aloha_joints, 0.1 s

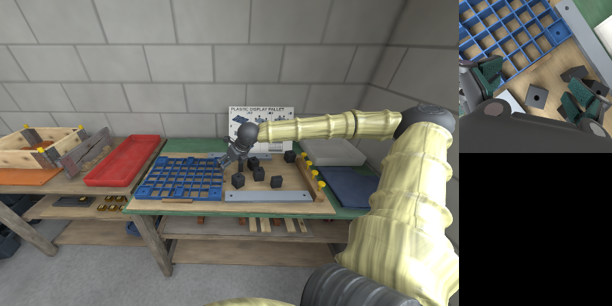R joints 140 72 37 126 81 58 48, 659 -370 130, 44 9 -90, 11 -99 -4, 112. Torso joints 562. Base. Head -31 35. Camera 126 -47 628, 70 -42 -57, -52 -86 0
[2.440, 1.255, 0.648, 2.207, 1.407, 1.007, 0.838, 1.00, 0.562, 0.000, 0.000, 0.000, -0.542, 0.604]

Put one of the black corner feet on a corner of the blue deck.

[2.439, 1.278, 0.650, 2.213, 1.434, 1.097, 0.823, 1.00, 0.562, 0.000, 0.000, 0.000, -0.540, 0.605]
